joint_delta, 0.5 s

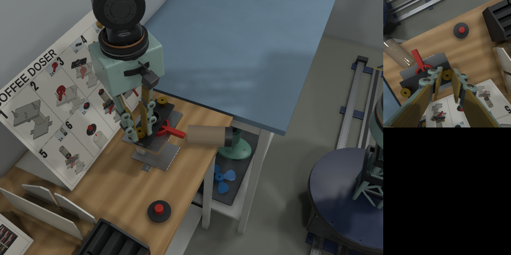R joints -40 47 85 0 48 72, 707 575 976, 0 0 -100, 53 85 0, 24. Torso joints 158. Camera 368 1021 1629, 27 -58 -77, -91 -41 0

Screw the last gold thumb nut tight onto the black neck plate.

R500500500499499967491
